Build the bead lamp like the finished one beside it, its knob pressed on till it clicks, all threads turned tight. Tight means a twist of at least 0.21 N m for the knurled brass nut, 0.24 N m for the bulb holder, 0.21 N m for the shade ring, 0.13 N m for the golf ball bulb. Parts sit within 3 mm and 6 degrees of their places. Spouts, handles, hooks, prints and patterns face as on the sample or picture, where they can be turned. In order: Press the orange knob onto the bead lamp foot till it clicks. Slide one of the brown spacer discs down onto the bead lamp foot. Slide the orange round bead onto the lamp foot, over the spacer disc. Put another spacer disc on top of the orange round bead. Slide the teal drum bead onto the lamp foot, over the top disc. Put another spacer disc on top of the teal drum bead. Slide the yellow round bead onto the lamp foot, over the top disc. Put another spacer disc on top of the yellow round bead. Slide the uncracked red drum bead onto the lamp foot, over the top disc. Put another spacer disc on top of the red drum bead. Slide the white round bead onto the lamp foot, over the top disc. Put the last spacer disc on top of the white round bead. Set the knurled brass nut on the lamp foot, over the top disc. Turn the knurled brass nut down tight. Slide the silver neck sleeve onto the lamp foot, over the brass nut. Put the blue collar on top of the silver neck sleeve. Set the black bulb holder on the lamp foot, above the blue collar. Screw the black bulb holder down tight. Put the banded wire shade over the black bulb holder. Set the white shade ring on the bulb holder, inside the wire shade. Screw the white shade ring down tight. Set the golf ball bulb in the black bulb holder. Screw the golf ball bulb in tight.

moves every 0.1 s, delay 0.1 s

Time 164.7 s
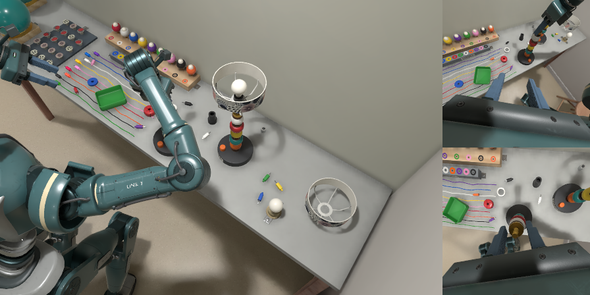C558 R449699418509597523595499468040e478669341 L378676420569571515521500402047e269657429

R499500498485500505500
R499500499489500503500e495491512
R500500499495500502500
hold
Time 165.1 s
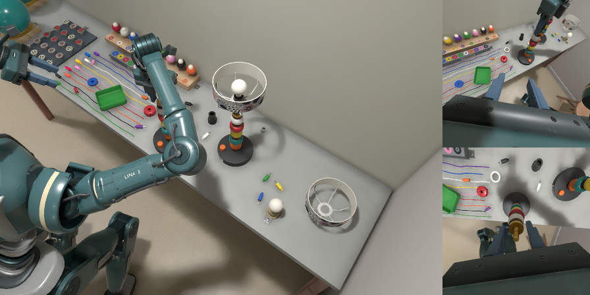C558 R449700417502600502595499468040e475665348 L378676420569571515521500402047e269657429

hold
hold
R500500501500487500500
R500500500500472500500
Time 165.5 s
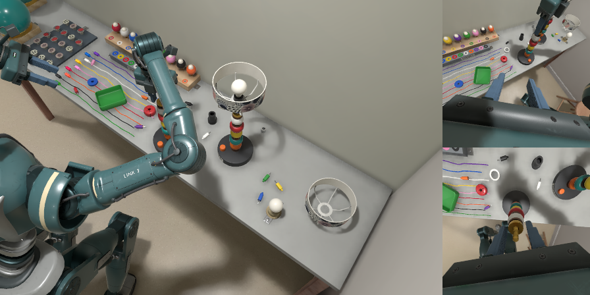C558 R449700417501600501595499468040e475665348 L378676420569571515521500402047e269657429

R500500500500458500500
R500500500500450500500
R500500500500446500500e500502501
R500500500500445500500
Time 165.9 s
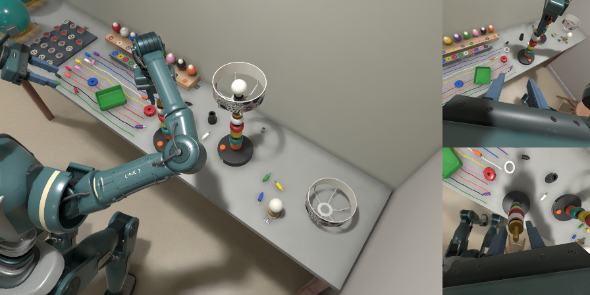C558 R449699417501600501598499521040e476667349 L378676420569571515521500402047e269657429

R500500500500444500500
R500500500500444500500
R500500500500445500500e501503501
R500500500500445500500
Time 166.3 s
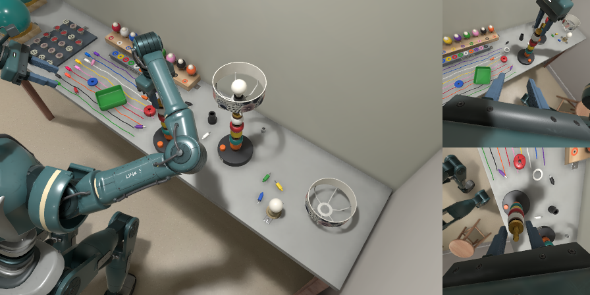C558 R449700417502600501553498585040e476668350 L378676420569571515521500402047e269657429

R500500500500444500500
R501501500499445500500e500502501
R500500500500444500500
R500499500500444500500
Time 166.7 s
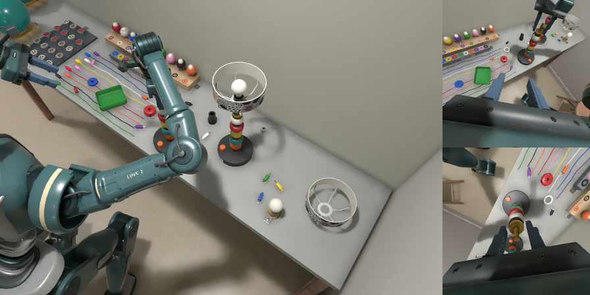C558 R449700417502600501476500597040e476670350 L378676420569571515521500402047e269657429

R500499500500444500500
R500500500499445500500e500501502
R500500500499444500500
R500500500500446501500
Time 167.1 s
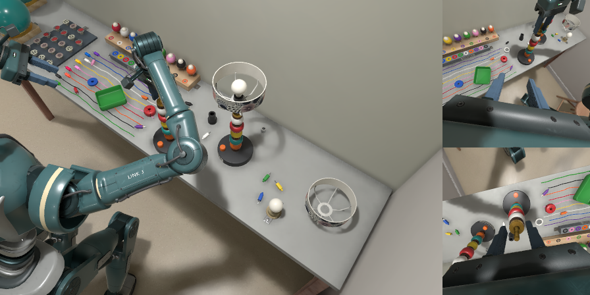C558 R449699417502600501414501551040e476671351 L378676420569571515521500402047e269657429

R500500500500453501500
R500500500500464500500
R500500500500479499500e499497501
hold
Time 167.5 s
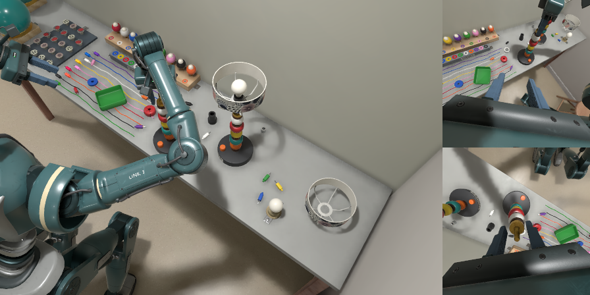C558 R449699417501600501401501486040e477672352 L378676420569571515521500402047e269657429

R500500500500499500500
R500500500500500500479
R500500500
hold
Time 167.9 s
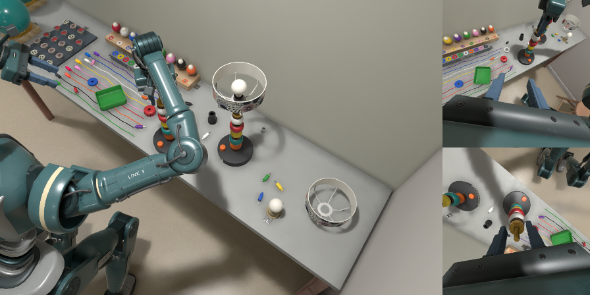C558 R449699417502600501402502479036e476672351 L378676420569571515521500402047e269657429

hold
hold
hold
R500500500500514500500
R500500500500529500500
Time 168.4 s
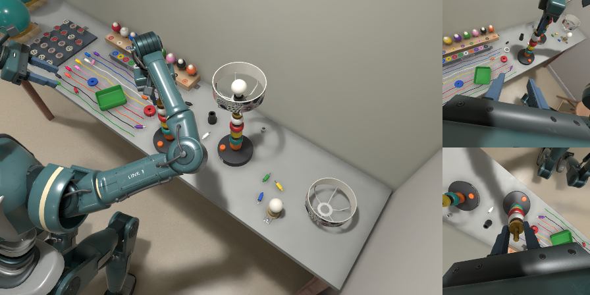C558 R449699417502600501402502479029e476671351 L378676420569571515521500402047e269657429

R501500500500543500500
R501500500500551500500
R501500500500556500500e499495498
R501500500500557500500
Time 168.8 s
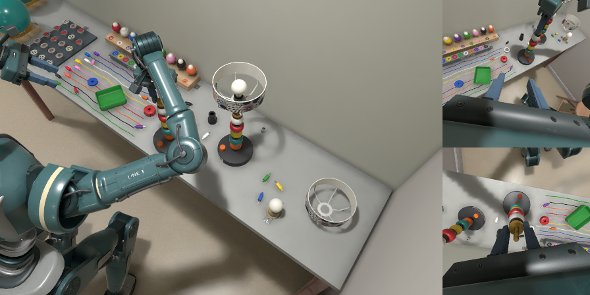C558 R449699417502600501406501534029e476671351 L378676420569571515521500402047e269657429

R501500500501557500500
R501500500500557499500
R501500500500557499500e499494497
R501500500501557499500
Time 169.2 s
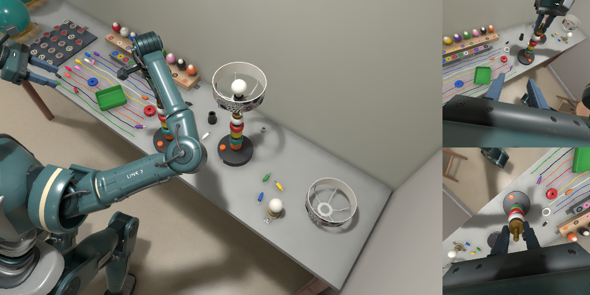C558 R449699417501600500460500592029e476670351 L378676420569571515521500402047e269657429

R502500500500556499500
R502500499500556499500
R502500499500557499500
R501501499500557499500e499495497
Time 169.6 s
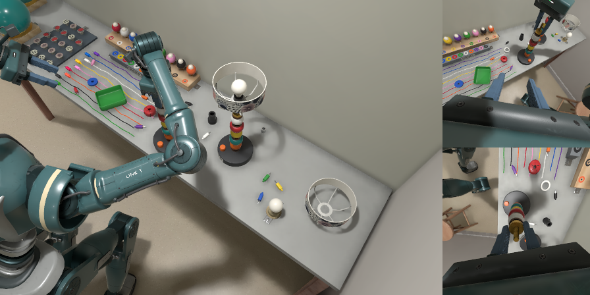C558 R449699417501600501539499592029e476668350 L378676420569571515521500402047e269657429

R501501499500557499500
R501501499500557499500
R501501499500557499500
R501500499500556499500e499495497
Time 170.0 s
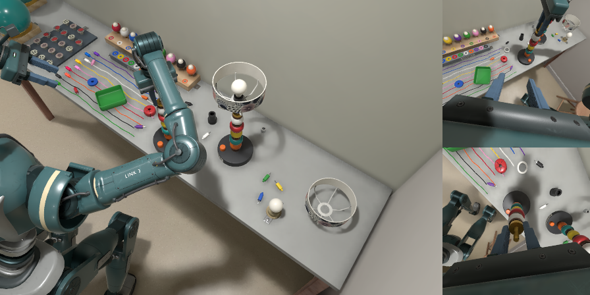C558 R449699417501600501594499534029e476667349 L378676420569571515521500402047e269657429

R501501499500557499500
R501501498499557499500
R501501498499557499500e499495498
R501501499499556499500
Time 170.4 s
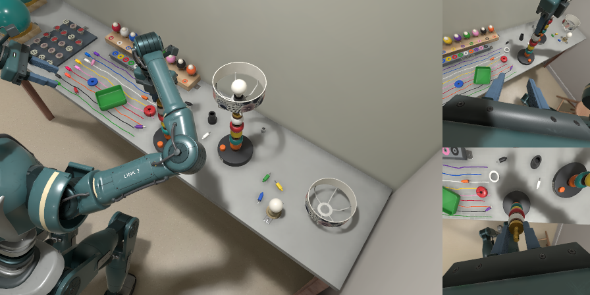C558 R449699417501600501589500454029e475665348 L378676420569571515521500402047e269657429

R501501499499557500500
R501501499499557500500e498494498
R501501499499556500500
R501501499499557500500
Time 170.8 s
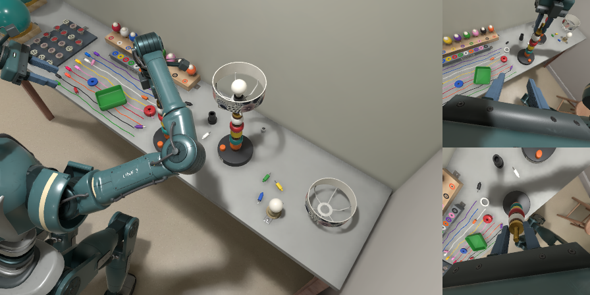C558 R449700417501600501528501404029e475663347 L378676420569571515521500402047e269657429

R501501499499557500500
R500501499499555500500
R500501499499548500500e497493499
R500501499499538500510
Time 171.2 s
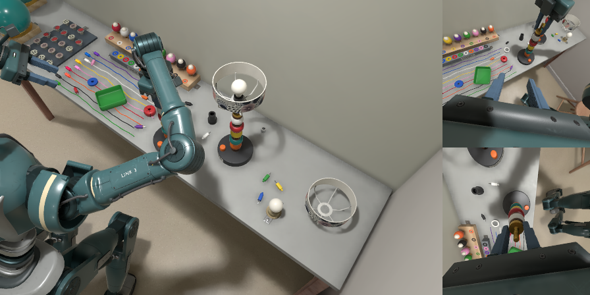C558 R449700417502600501450502413029e474662347 L378676420569571515521500402047e269657429

R501501499499521500500
R501500500500508500500
hold
R499499500500497500500
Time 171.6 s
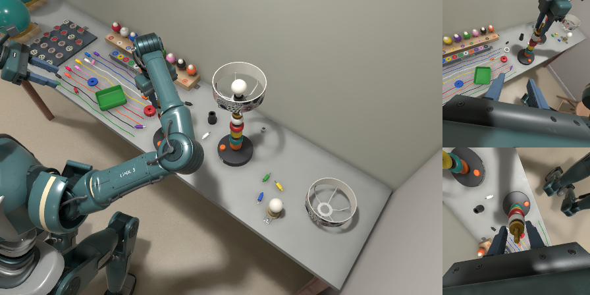C558 R449700417502600501423502436039e474660346 L378676420569571515521500402047e269657429

R499500500500486500500
R500500500500472500500
R501500500500458500500
R500500500500449500500
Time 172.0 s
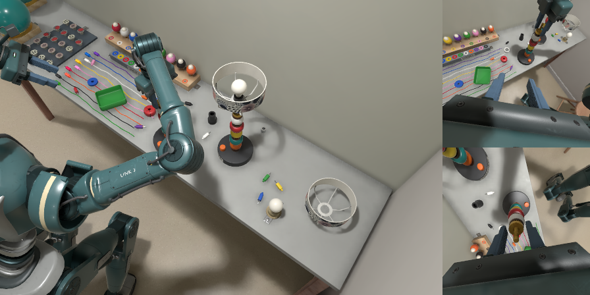C558 R449700417502600501437502422039e474661346 L378676420569571515521500402047e269657429

R500500500499444500500e501503502
R500500500499443500500
R500500500500443500500
R500500500500443500500e501504501
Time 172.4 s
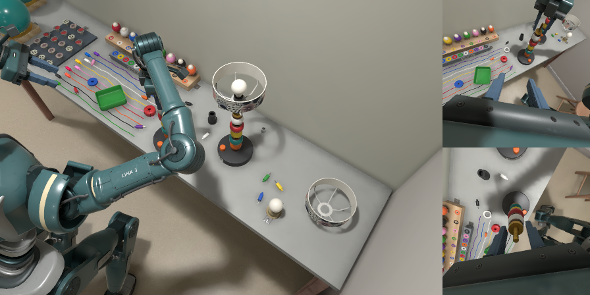C558 R449700417502600500510500400039e475663348 L378676420569571515521500402047e269657429

R500500500500443500500
R500500500500444500500
R500500500500444500500e501503501
R500500500500443501500
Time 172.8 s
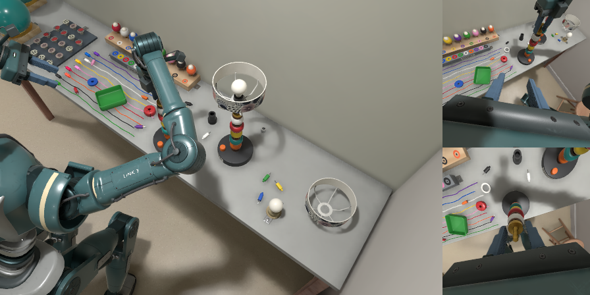C558 R449700417502600501579499439039e475665348 L378676420569571515521500402047e269657429

R500500500500443501500
R500501500500443500500
R500500500500443500500e500501501
R500500500500443500500
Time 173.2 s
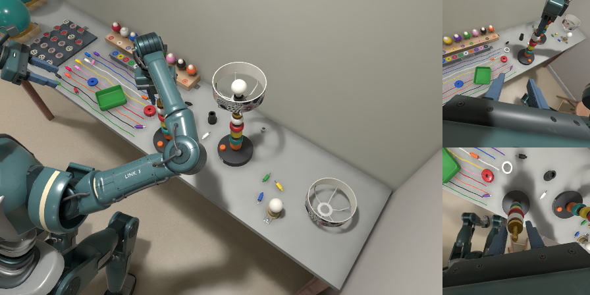C558 R449700417501600501599498516039e476667349 L378676420569571515521500402047e269657429

R500499500500443500500
R500500500500443500500
R500500500500443500500e500502503
R500500500500443500500
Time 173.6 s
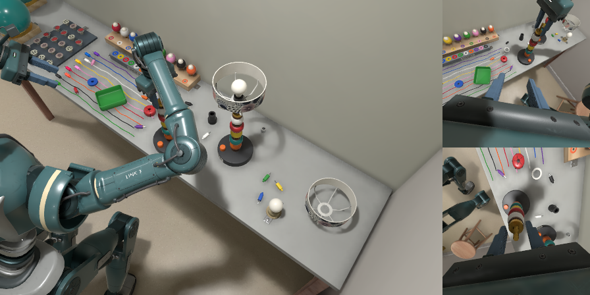C558 R449699417502600501555498583039e476668350 L378676420569571515521500402047e269657429

R500500500500443500500
R500500500499443500500
R500500500499443500500e500501501
R500500500500443500500
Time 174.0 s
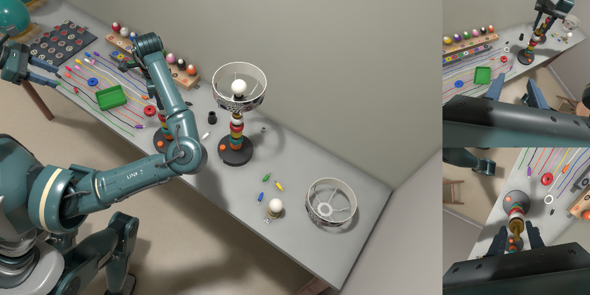C558 R449700417502600501476500597039e476670350 L378676420569571515521500402047e269657429

R500500500500444501500
R500501500500443501500
R500500500500443500500e500501501
R500500500500444500500
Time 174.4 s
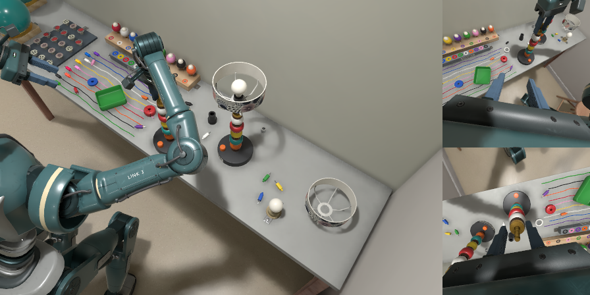C558 R449700417501600501413501549039e476671351 L378676420569571515521500402047e269657429

R499499500500452500500
R500500500499463500500
R500500500500479500500
R500500501500492500500
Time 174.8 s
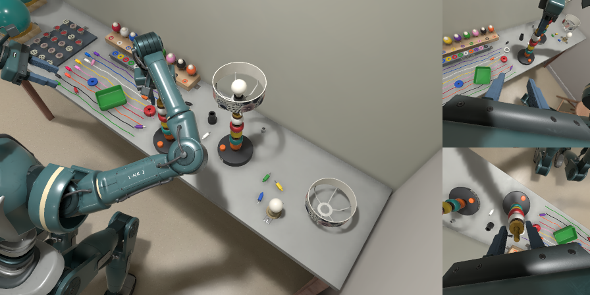C558 R449699417501600501402502483039e476672351 L378676420569571515521500402047e269657429

R500500500
R500500500500500500480
R500500500500501500500
R500500500
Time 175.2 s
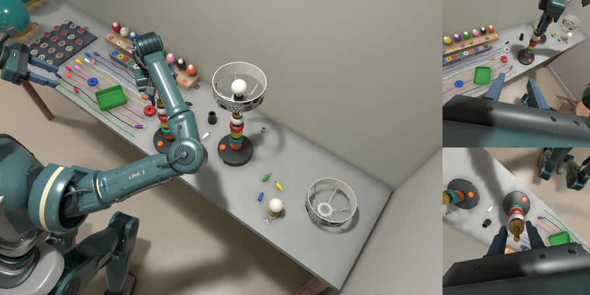C558 R449700417501600501403502475038e477672352 L378676420569571515521500402047e269657429

hold
hold
hold
R501500500500514500500
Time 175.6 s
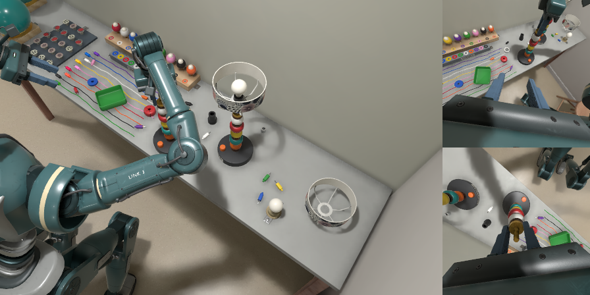C558 R449700417501600501403501476029e476672352 L378676420569571515521500402047e269657429

R501500500500529499500
R501500500500543499500e499495498
R501500500500552499500
R501500500500556499500
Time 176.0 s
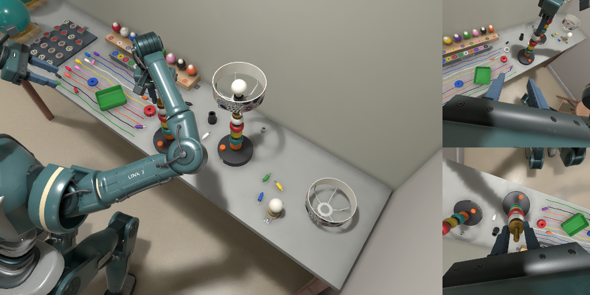C558 R449700417501600501401501511029e476672351 L378676420569571515521500402047e269657429

R501500500500557499500
R502500500500558499500e499494498
R502500500500558499500
R502500500500557499500
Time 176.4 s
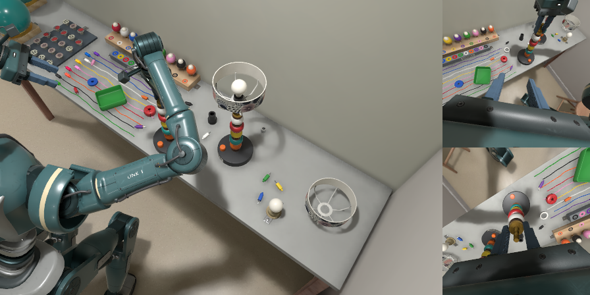C558 R449700417501600501448500586029e476670351 L378676420569571515521500402047e269657429

R502500500499557499500
R502500499499558499500e499495498
R502501499499558499500
R501501499499558499500
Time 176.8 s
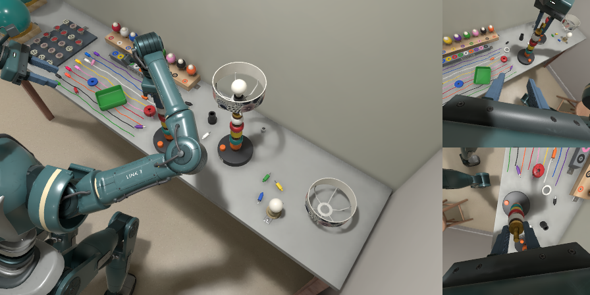C558 R449700417501600501527498596029e476669350 L378676420569571515521500402047e269657429

R501501499499558499500
R502501499499557499500e499495498
R502501498499558500500
R502501498499558500500
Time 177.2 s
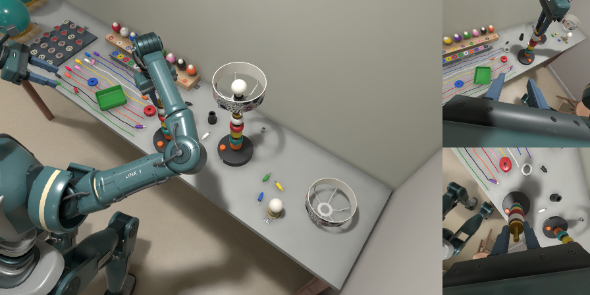C558 R449700417501600502589498546029e476668349 L378676420569571515521500402047e269657429

R501501498499558500500e498494499
R501501499499558500500
R501501499499558500500
R501501499499558500500
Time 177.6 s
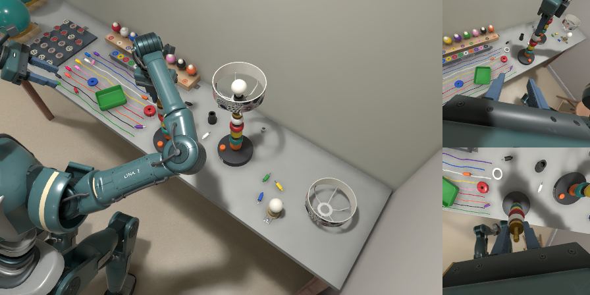C558 R449700417502600502594499466029e475666348 L378676420569571515521500402047e269657429

R501501498499558500500e499496498
R501501498499557500500
R501501498500558500500
R500501499500558500500e498494497
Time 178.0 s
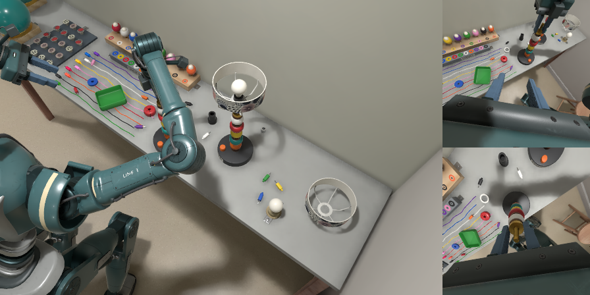C558 R449700417502600501539500408029e475664348 L378676420569571515521500402047e269657429

R500501499500557501500
R500501499500558501500
R500501499500556500500
R500501499500548500500e499495497
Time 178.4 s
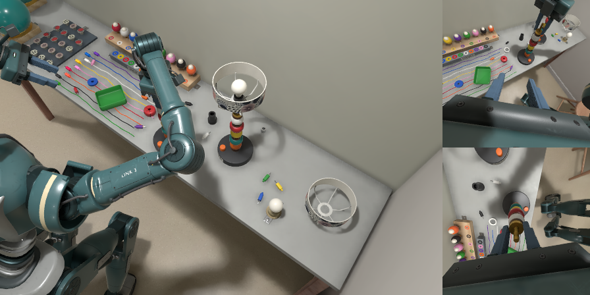C558 R449700417502600501459501409029e474662347 L378676420569571515521500402047e269657429

R501501499500537500510
R501501500500522500500
hold
R500499500
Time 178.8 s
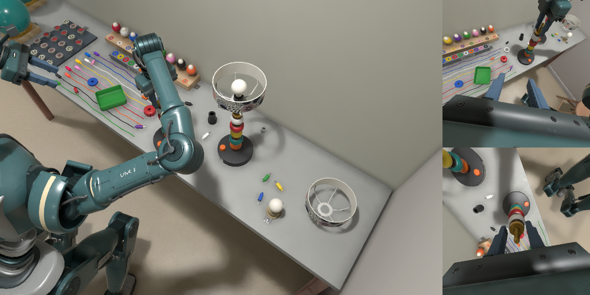C558 R450700417502600501423502436039e474661346 L378676420569571515521500402047e269657429

R499499500500497500500
R500500500500486500500
R500500500500472500500
R500500500500458500500
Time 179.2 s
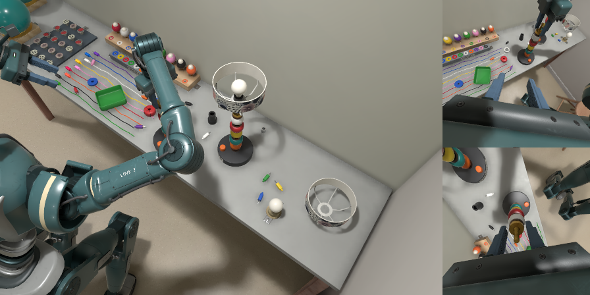C558 R449700417502600501433502426039e474661347 L378676420569571515521500402047e269657429

R500500500500449500500e501503501
R500501500500444500500
R500500500500443500500
R500500500500443500500
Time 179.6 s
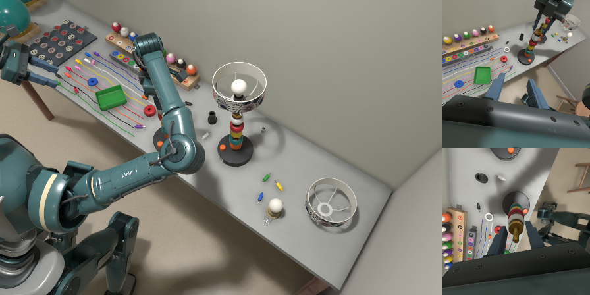C558 R449700417502600501500501400039e474663347 L378676420569571515521500402047e269657429

R500500500500444500500e500501501
R500500500500443500500
R500499500500443500500
R500500500500443500500
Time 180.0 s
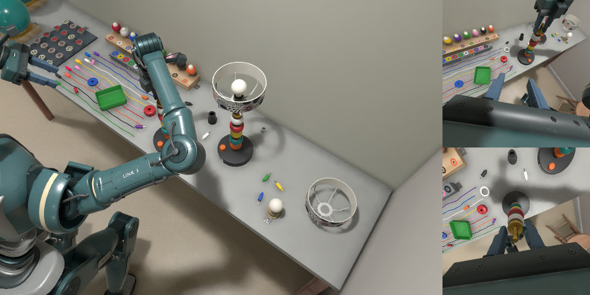C558 R449700417502600501573499432039e475664348 L378676420569571515521500402047e269657429

R500501500500444500500
R500500500500443500500e501503500
R500500500500443500500
R500499500500443500500
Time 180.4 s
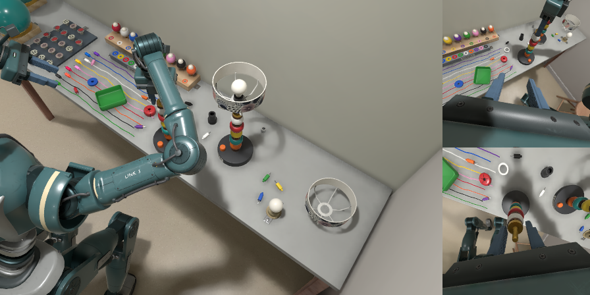C558 R449700417502600501600498506039e476666348 L378676420569571515521500402047e269657429

R500500500499443500500
R500500500499443500500e500502502
R499500500500443500500
R500500500500443501500
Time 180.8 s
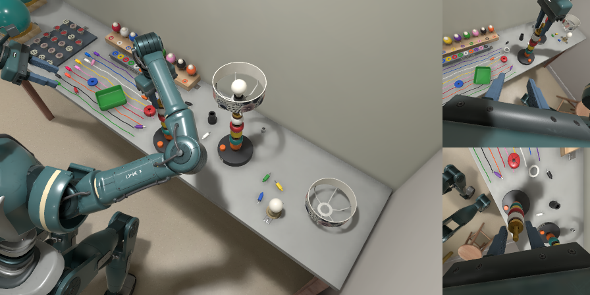C558 R449700417502600501563498577039e476668350 L378676420569571515521500402047e269657429

R500500500500443501500e501503501
R500500501500444500500
R500500500500443500500
R500501500500443500500e500502502
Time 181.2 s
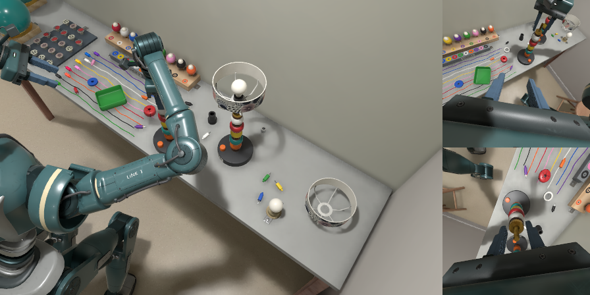C558 R449700417502600501487499599039e476669350 L378676420569571515521500402047e269657429

R500500500500443500500
R500499500500443500500
R500500500499443500500
R500500500499443500500e500502502
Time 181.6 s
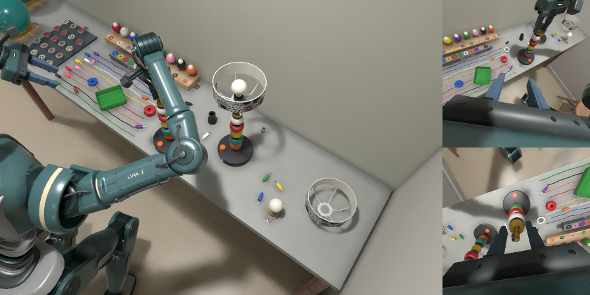C558 R449700417502600501418501557039e476671351 L378676420569571515521500402047e269657429

R500500500500445500500
R500500500500452500500
R500500500500463500500
R500500500500479500500
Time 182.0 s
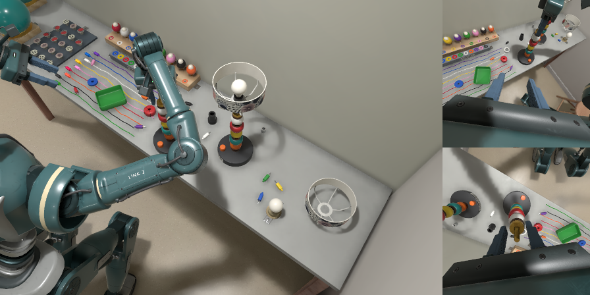C558 R449700417502600501401502488039e477672351 L378676420569571515521500402047e269657429

R500500500500492500500
hold
R500500500500500500480
hold
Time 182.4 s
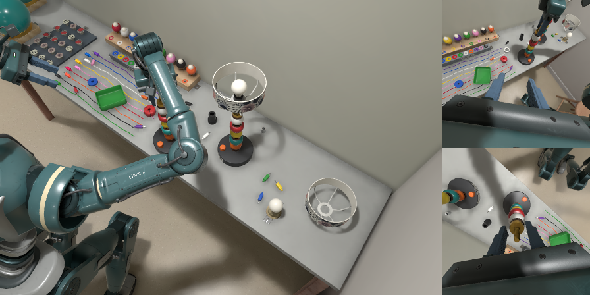C558 R449700417502600501403502475039e477673352 L378676420569571515521500402047e269657429

hold
hold
hold
hold
R500500500500510500497
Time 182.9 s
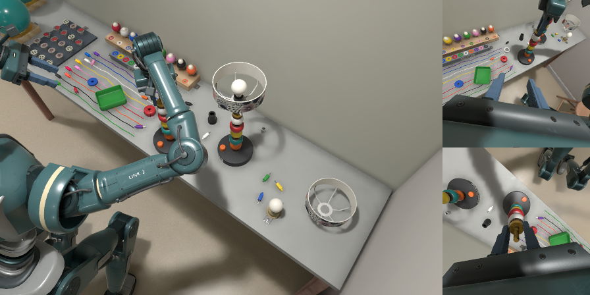C558 R449700417502600501403502475029e477673352 L378676420569571515521500402047e269657429

R500500500500520500500e499495499
R501500500500528500500
R501500500500534500508
R501500500500537500500
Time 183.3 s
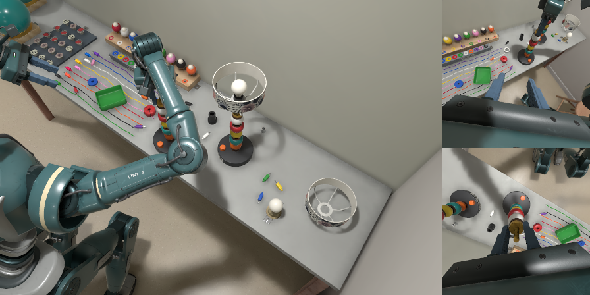C558 R449700417502600501400502499029e476671351 L378676420569571515521500402047e269657429

R501500500500538500500
R501500500500538500500
R501500500500538499500e499495498
R501500500500538499500
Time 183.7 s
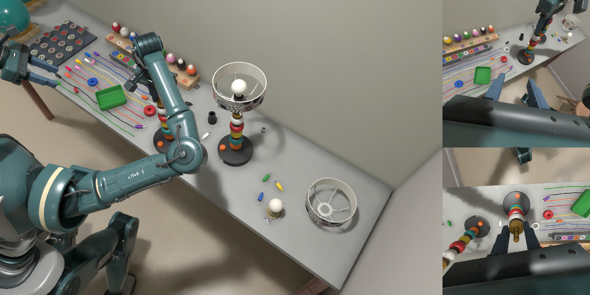C558 R449700417501600501414501550030e476671351 L378676420569571515521500402047e269657429

R502500500500538499500
R502500500500538500500
R502500500500538499500
R501500500500538499500
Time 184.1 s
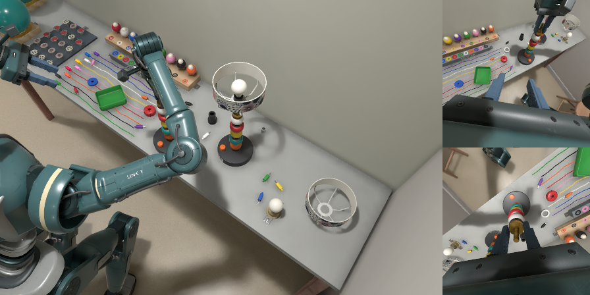C558 R449700417501600501452500588030e476670350 L378676420569571515521500402047e269657429

R501501500500538499500
R502501500500538500500e499494497
R502500499500537500500
R502500499500538499500
